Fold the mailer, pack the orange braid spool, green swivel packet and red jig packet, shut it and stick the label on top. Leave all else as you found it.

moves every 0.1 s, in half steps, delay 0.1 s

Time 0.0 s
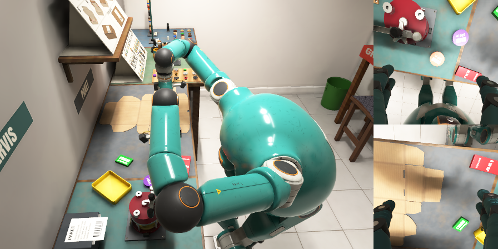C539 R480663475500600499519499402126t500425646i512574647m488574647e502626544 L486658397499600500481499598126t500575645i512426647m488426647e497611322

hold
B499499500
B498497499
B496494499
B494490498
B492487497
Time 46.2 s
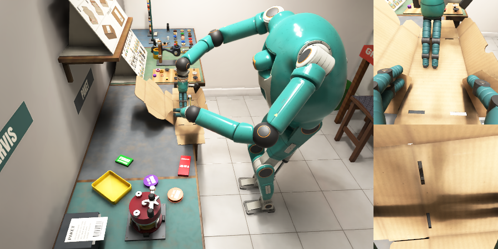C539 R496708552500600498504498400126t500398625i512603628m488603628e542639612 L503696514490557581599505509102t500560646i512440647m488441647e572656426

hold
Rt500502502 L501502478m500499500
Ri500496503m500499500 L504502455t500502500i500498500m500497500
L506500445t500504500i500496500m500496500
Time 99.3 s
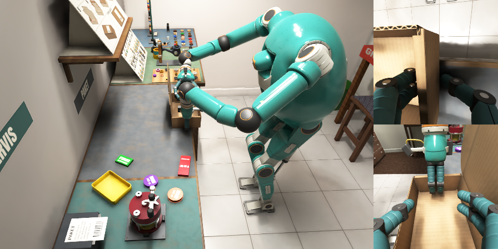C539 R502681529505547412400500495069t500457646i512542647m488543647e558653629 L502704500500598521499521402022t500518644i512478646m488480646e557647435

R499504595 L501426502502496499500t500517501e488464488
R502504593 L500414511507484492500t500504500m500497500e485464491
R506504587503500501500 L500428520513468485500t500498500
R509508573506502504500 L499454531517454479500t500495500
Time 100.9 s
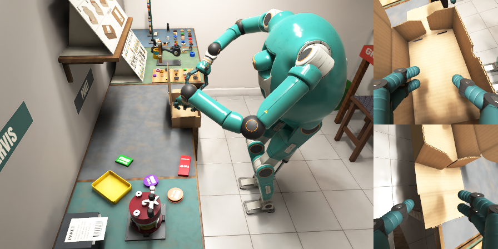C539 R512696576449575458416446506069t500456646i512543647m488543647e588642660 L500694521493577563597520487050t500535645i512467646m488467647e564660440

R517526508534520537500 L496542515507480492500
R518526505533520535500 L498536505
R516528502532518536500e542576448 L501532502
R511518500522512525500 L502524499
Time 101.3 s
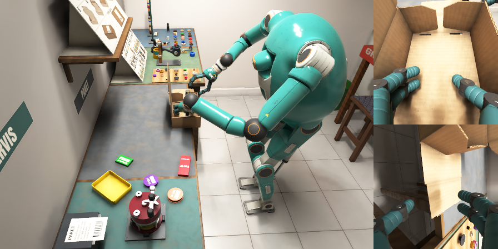C539 R515701579426565485434425501069t500456646i512543647m488543647e598660652 L499704526487573567599512506050t500534645i512467646m488467647e568666444

R503508501 L501524497t500501501
hold
hold
Lt500502502
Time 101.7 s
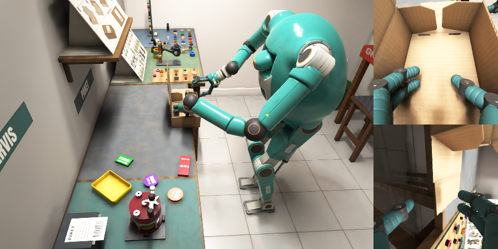C539 R517704579419558495442418497069t500456646i512543647m488543647e602666647 L499704526487572568599511506049t500533644i512467646m488467646e568666444

hold
R496498500
R496496500
Lt500503502
R496498500
hold
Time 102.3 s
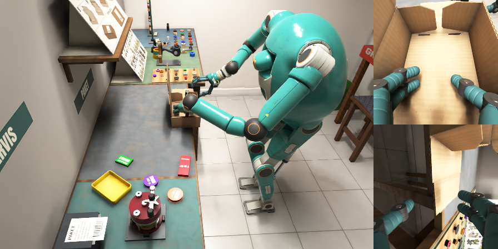C539 R517703579419558495442418497069t500456646i512543647m488543647e602666648 L499704526488572568599511506049t500533645i512467646m488467646e568666444

Lt500504502
L502522499
L502516499
L502514499
L500512500t500505501
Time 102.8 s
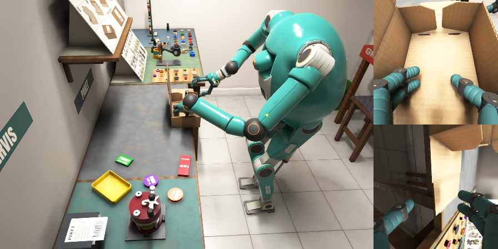C539 R516704579419558495442419497069t500456646i512543647m488543647e601666648 L499704526488573568599510506049t500533646i512467646m488467647e568666444

R498500501
L502514499
hold
R485500500 Lt500505500
R451500502
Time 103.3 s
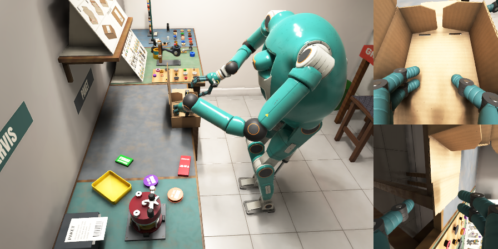C539 R516703579419558495442418497069t500456646i512543647m488543647e601666648 L499703526488573568599511506049t500534646i512467646m488467647e568666444

R428498501500502500500
R437496502
R461488502
R483476501e479486503
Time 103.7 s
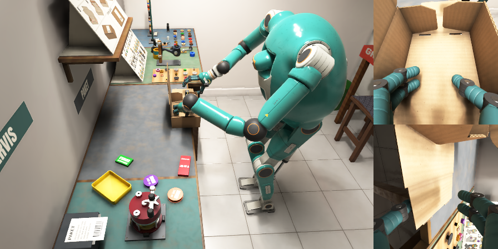C539 R503702579419558496442418497069t500456646i512543647m488543647e594666645 L499704526487573568599511506050t500534645i512467646m488467647e568666444

R494466501e482484508
R495456498e481484506
R495446494e477486504
R496430482e469488494
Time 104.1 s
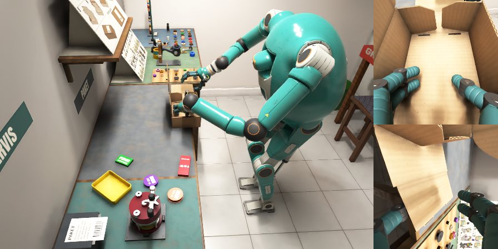C539 R502694579419558496442419497071t500455646i512543647m488543647e590663646 L499704526487573568599511506050t500534645i512467646m488467647e568666444

R501426469e460494483
R501428453t500502500e450500467
R501440443500502500500e445508450
R502452431e443514436
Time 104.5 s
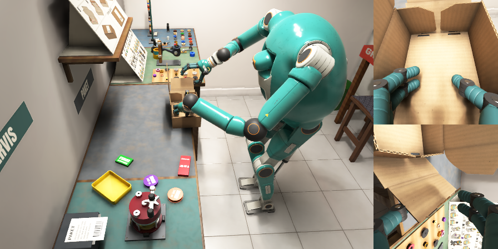C539 R502679572419558496442418497071t500455646i512543647m488543647e582662643 L499704526487573568599511507050t500534645i512467646m488467647e568666444

R503464424t500503500e446518428
R501478425e454518426
R501490438e466514439
R501498467
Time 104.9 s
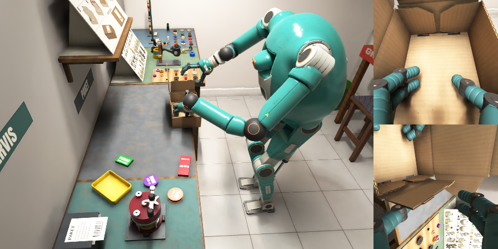C539 R503672556419558496442418497070t500456646i512543647m488543647e570665628 L499704526487573568599511507050t500534645i512467646m488467647e568666444

R500500489t500502500 Lt500504502
hold
hold
R497508537
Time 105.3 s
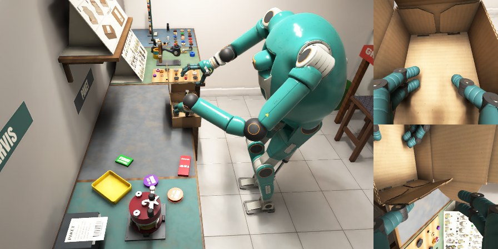C539 R503672553419558496442418497070t500456646i512543647m488543647e568666624 L499703526487573568599511506050t500534646i512467646m488467647e568666444

R494518575
R497536591
R499548581500496500500e562476584
R501540565505486496500t500499500 Lt500505500
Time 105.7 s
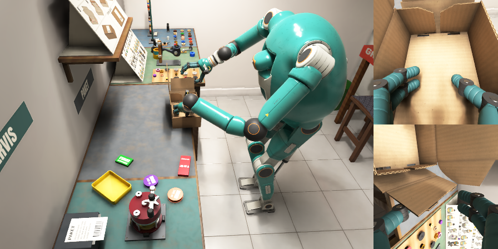C539 R503677568419558496442419497068t500458646i512543647m488543647e576664636 L499703526487573568599511506050t500534646i512467646m488467647e568666444

R499522555511472491500
R498508545517460484500t500498500
R497502538520452480500
R499498531520448480500
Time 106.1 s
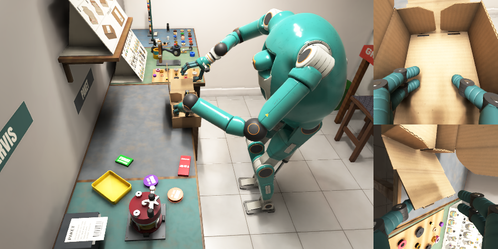C539 R503681579426565484439425476069t500457646i512543647m488543647e583651653 L499704526487573568599511506050t500534645i512467646m488467647e568666444

R498498529520448480500
R496498526520448480500
R494496525520448480500
R491496524521448479500
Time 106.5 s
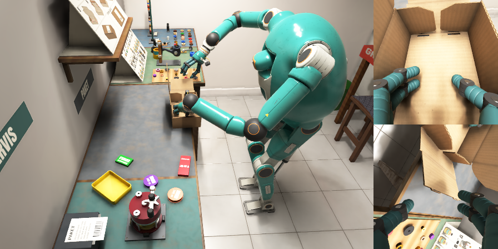C539 R503681585445578469446439442070t500456646i512543647m488543647e581629662 L499704526487573568599511506050t500534645i512467646m488467647e568666444

R488496523521448479500
R487496519520448480500
R486494517520448480500
R484492514521446479500
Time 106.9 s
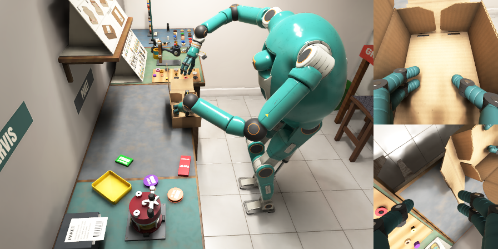C539 R501680589470589465466456417070t500456646i512543647m488543647e575619661 L499704526487573568599511507050t500534645i512467646m488467647e568666444

R483490510521446479500
R480490509520448480500
R479490507520452482500
R486494504512470488500
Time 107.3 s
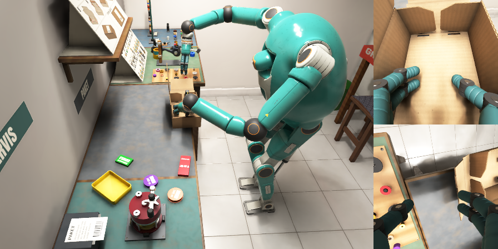C539 R498678592496596472497472404070t500456646i512543647m488543647e563619653 L499704526487573568599511506050t500534645i512467646m488467647e568666444

R495498502505488496500
hold
hold
hold
hold
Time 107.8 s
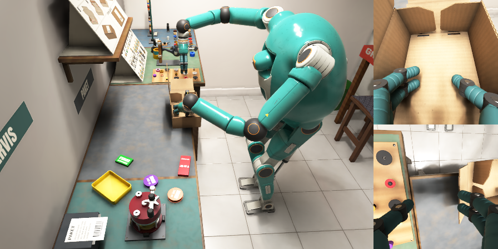C539 R497677592502597476505476403070t500456646i512543647m488543647e558619649 L499704526487573568599511506050t500534645i512467646m488467647e568666444

R500504500 Lt500504501
hold
R500504500
Lt500504502
hold
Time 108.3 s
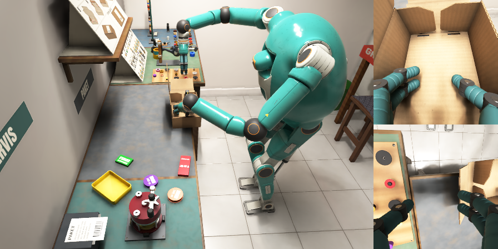C539 R497677592502597476505476403070t500456646i512543647m488543647e559619649 L499704526487573568599511506050t500534645i512467646m488467647e568666444

hold
R489528500500498500500t500508500i500492500m500492500 Lt500504501
R480554500497494499500t500512500i500488500m500488500 L502514499
R483560497495494498500t500512500i500488500m500488500
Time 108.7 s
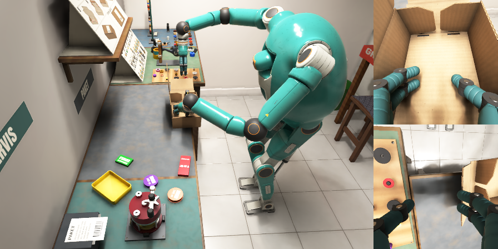C539 R496681592502597476506475403064t500459646i512540647m488540647e558620648 L499703526487573568599511506050t500534646i512467646m488467647e568666444

R491548489494496501500t500512500i500488500m500488500
R499528474491500500500t500502500i500499500m500498500
R503506457488500499500t500506499i500496499m500495499
R503484448480500500500t500505500i500495500m500494500
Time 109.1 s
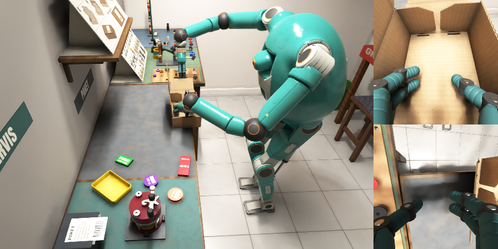C539 R494689588503595470508469405042t500470646i512529647m488529647e557626645 L499703526487573568599511506050t500534646i512467646m488467647e568666444

R504472441475500498500i500495500m500495500 Lt500503500
R504466437481500497500i500496500m500496500
R504468430491500500500t500504499m500497499
R505474428494500501500t500508498i500495499m500494499e479496479
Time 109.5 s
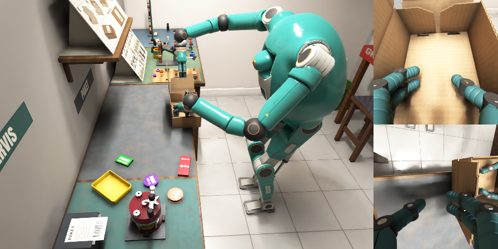C539 R495683575504590457508457410031t500475646i512524646m488524647e556628643 L499704526487573568599511506050t500534645i512467646m488467647e568666444

R506486425491500500500t500501500i500499500m500499500e480502476
R504498430486500498500t500498501
R503510439481500497500i500502501
R504528455482502499500i500502501
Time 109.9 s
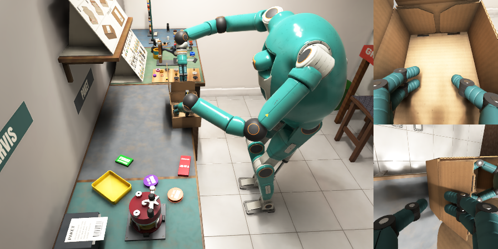C539 R497681559505586450508450414027t500477645i512521646m488521646e552629638 L499704526487573568599511506050t500534645i512467646m488467647e568666444

R503542468487500499500i500503501m500502500
R503546477502500499500
R504544479520500500500
R502532484532500503500
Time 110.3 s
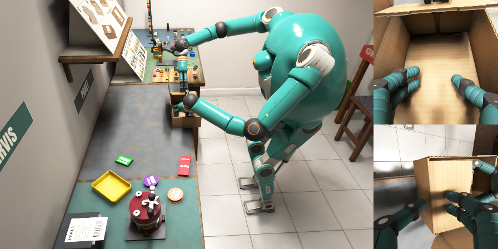C539 R497688552505584446507446416030t500476646i512524647m488523646e552636635 L499704526487573568599511506050t500534645i512467646m488467647e568666444

R501522488535500504500m500501501
R499516494537500503500i500499500
R499516494537500503500 Lt500504501
R499520494537500503500i500499500
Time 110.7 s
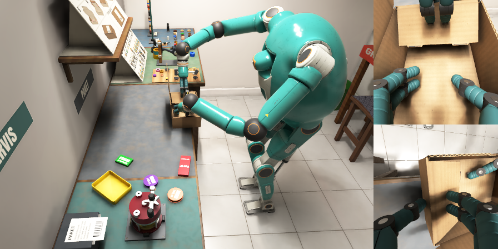C539 R498692550503595469508469405030t500476646i512524647m488524646e546633627 L499704526487573568599511506050t500534645i512467646m488467647e568666444

R500524496536500502500i500499500
R500526496536500502500i500499500e475486445
R498528496537500503500m500500501
R499528498537500503500
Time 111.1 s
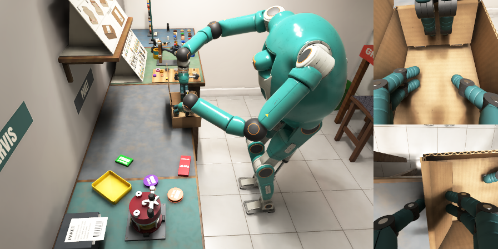C539 R498696550501600495508494401030t500476646i512523646m488523647e540630617 L499704526487573568599511506050t500534645i512467646m488467647e568666444

R500528500534500502500
R500518500521500502500 Lt500503502
R498508501
R499504503m500499500
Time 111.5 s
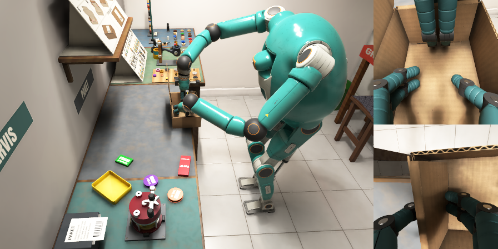C539 R498700549499599513508513401029t500476646i512523646m488523647e537629606 L499704526487573568599511506050t500534646i512467646m488467647e568666444

hold
Lt500504501
Rt500505499m500498499
Rt500506499
R499502503t500505500m500499500 Lt500504500
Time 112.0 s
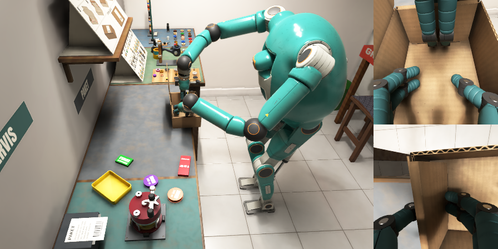C539 R498700550499599513508513401027t500478645i512523646m488522647e537629606 L499703526487573568599511506049t500534646i512467646m488467647e568666444

Rt500504499i500496499m500496499
Rt500511496i500489497m500488497
Rt500519491i500482494m500481493
Rt500521490i500482494m500481493
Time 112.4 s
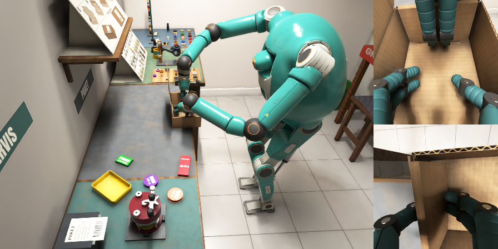C539 R498701550499599513508513401023t500481645i512520646m488520646e537629606 L499704526487573568599511506050t500534645i512467646m488467647e568666444

Rt500522490i500483494m500482493
R499500498i500487495m500486495
R500498496500498500500t500518492i500490496m500489496
Ri500492497m500490497
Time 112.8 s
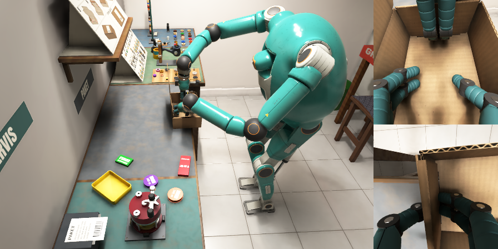C539 R498701551499599514508514401005t500489642i512510643m488511643e537630606 L499704526488573567599511506051t500535645i512467646m488467646e568666444

R498498496i500491497 Lt500502501
Rt500515493i500490497m500489496
R499498498494500501500t500516493
R499498503488500499500m500488496 Lt500501501
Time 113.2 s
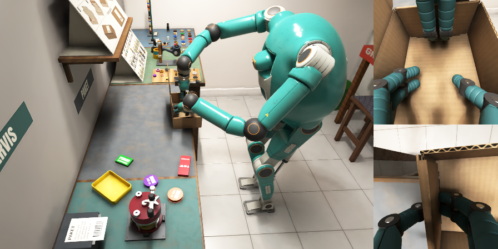C539 R498701551499599513509514401004t500489643i512510644m488511644e537629606 L499704526488573568599511506051t500535645i512467646m488467647e568666444

R500498504488500497500
R500500504488500499500t500517492i500488495m500487495
R499500503487500499500i500487494m500486494
R498500505487502499500
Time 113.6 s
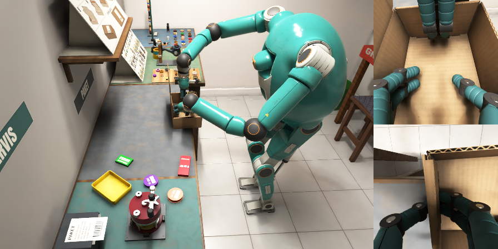C539 R498701551500600504509504400004t500490643i512511645m488511645e538630611 L499703526488573568599511506051t500535646i512467646m488467647e568666444

R498500505487500499500
R498500505488500499500 Lt500501500
R500500504488500497500i500486494m500484493 L501514497496500502500
R500500504486500498500 Lt500500501
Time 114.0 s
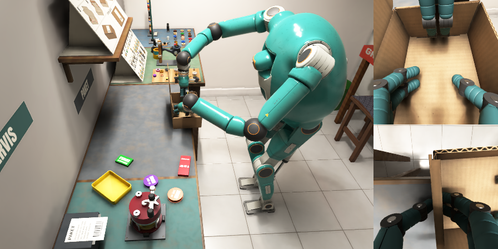C539 R497701552501600494509494401004t500491643i512512645m488512645e540631616 L499704526488573568599511506050t500535646i512467646m488467647e568666444

R498500505487500499500
R498500505487500499500
R500502504487500499500
R500502504488500499500t500514493i500484492 Lt500501500
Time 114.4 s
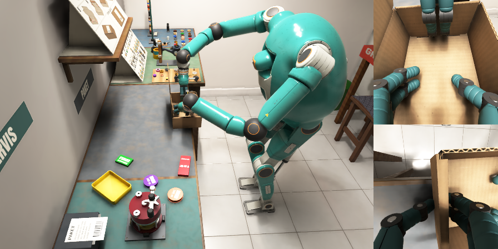C539 R497701552501599484509484402003t500492643i512512646m488512646e542633620 L499703526487573568599511507050t500534646i512467646m488467647e568666444

R500500504493500499500
R499500503
hold
hold
R499506503t500510495i500486493m500485493 L502484495t500510500i500492500m500491500
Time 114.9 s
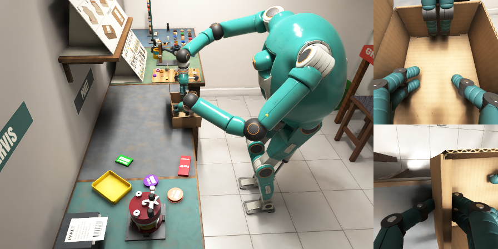C539 R497701552502598479509479403003t500492642i512512646m488512646e544634623 L499704526487573568599511507050t500534646i512467646m488467647e568666444

R499510503t500508497i500487494m500486494 L502454495t500516500i500488501m500484500
R501510502t500506498i500489495m500488495 L498436501501502502500t500514500m500487500
Rt500505499 L502444504506502499500t500506500i500493500m500494500
Rt500505499i500490496m500489496 L503454507517500494500t500500499
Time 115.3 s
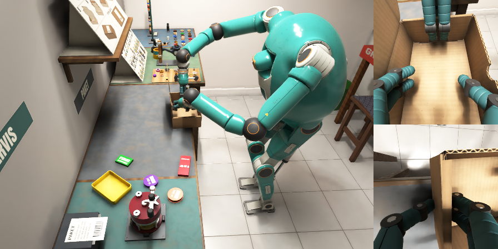C539 R497701552501598479509479403004t500491643i512512645m488512646e544634623 L499696526487573567599512506073t500547646i512457647m488455647e566663442

Rt500504499i500491496 L506458517526498490500t500498500
Rm500490496 L508464527533498490500
Rt500504499 L508470533533500490500
Rt500503500 L505480535530500489500
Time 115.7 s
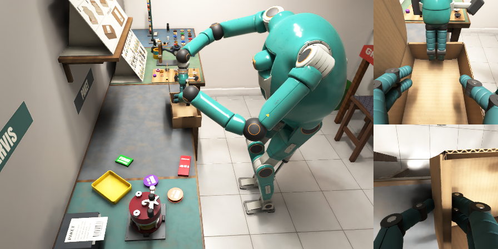C539 R497701552501598479509479403004t500491643i512512645m488512646e544634623 L500686529490561579600504509075t500547646i512455647m488454647e568665443

L501488537526498490500
L498498540515498495500
L495502544
Ri500492497 L493502547
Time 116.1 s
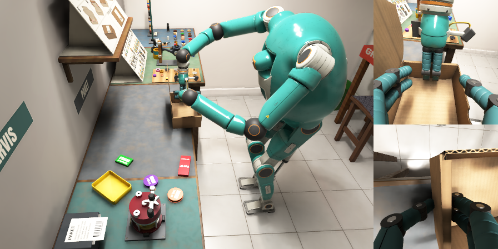C539 R497701552501598479509479403004t500491643i512512645m488512646e544634623 L501683538494547588599496509075t500547646i512454647m488454647e569668449

L492504552
L491506554
L491506552
L492506532
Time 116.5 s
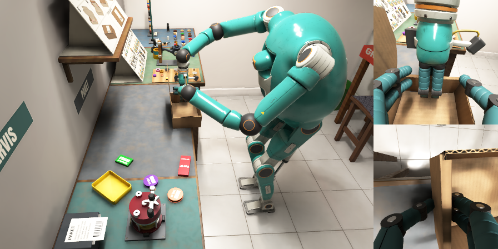C539 R497701552501598479509479403004t500491643i512512645m488512646e544634623 L500683549494547588600496509075t500546646i512454647m488454647e566668456

hold
hold
hold
L498500501
Rt500501500i500493497m500492496 L498502501
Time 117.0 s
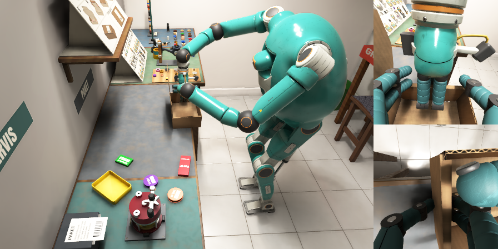C539 R497701552501598479509479403004t500491643i512512646m488512646e544634623 L499684553493547588600497509075t500546646i512454647m488454647e564668459

Rt500500501i500494498m500493497 L501508502
Rt500499501i500495498m500494497 L501516502
Ri500496498m500495498 L501520502500498500500
Rt500498501 L500518500
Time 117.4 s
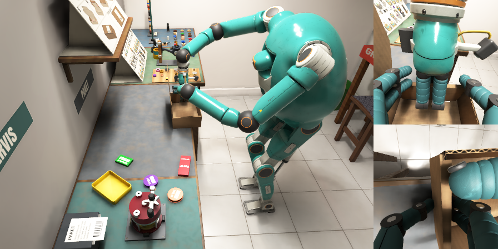C539 R497701552501598479509479403005t500490644i512513646m488513646e544634623 L499686553493547588599497509075t500546646i512454647m488454647e565668460

L499520498
R501510502i500497499 L498526496
Rm500496498 L502532495
Rm500497499 L503536492
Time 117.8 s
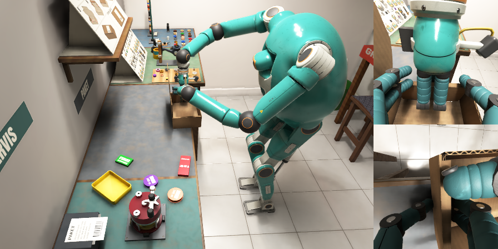C539 R497701552501598479509479403006t500489644i512512645m488512646e544634622 L499687553491545589600499510074t500546646i512454647m488456646e566669460

R502508504501500497500 L501536493
Ri500498499
Lm500498501
Lm500497501
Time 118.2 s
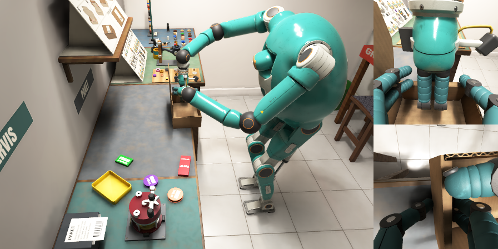C539 R497702552502598479509479403007t500488644i512513645m488513646e544634622 L499687553491544589600501510074t500546646i512454647m488456646e567669460

Ri500498500
hold
Lm500496502
hold
Rt500501500i500497499m500496499 L502530495m500495502
Rt500505498i500494497m500493497 L501514493
Rt500507497i500492497m500491497 L501496493
L500480489
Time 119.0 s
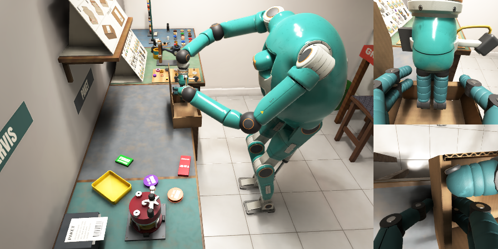C539 R497702552502598479509479403006t500489644i512512645m488512646e544634622 L500687553491545589600501510075t500547646i512454647m488455647e567670459

Rt500507498m500491497 L501464482497500493500m500497500
L509456457491502495500m500501499
R497504499500502500500 L516462429483502497500m500503499
R482504499500506500500t500508497 L520468417480508500500
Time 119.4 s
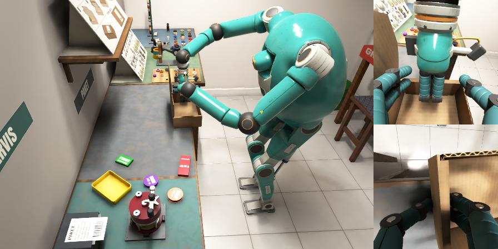C539 R497702553502598479509479403005t500489644i512511645m488511645e544634623 L500681548493549587599497510076t500546646i512454647m488452648e565667455

R462504499500510500500 L517472420481518506500
R453504497499512498500 L514474433482530513500
R453504497500512500500 L510478445480540518500
R453506499500512500500 L509480452480544520500
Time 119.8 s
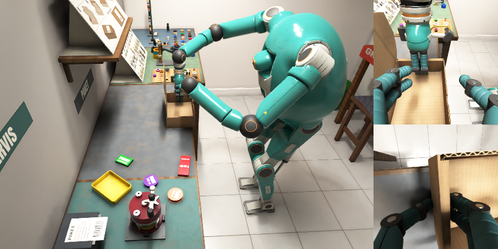C539 R491702552501598479502479402005t500489645i512511645m488511645e542634618 L504674530500561579600503498075t500546646i512454647m488454647e563660443

R458506499500512500500 L509482461482542519500
R475504498 L505492476490526511500
hold
L500502500
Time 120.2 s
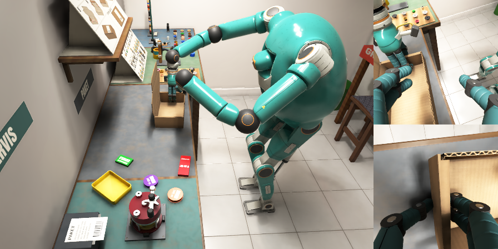C539 R482702552500598479495479402005t500489644i512511645m488511645e540634612 L505671522512571570594514470075t500546646i512454647m488454647e557652440

hold
R500506500
L500502500
Rt500504499i500497499m500496499 L502498490494510505500
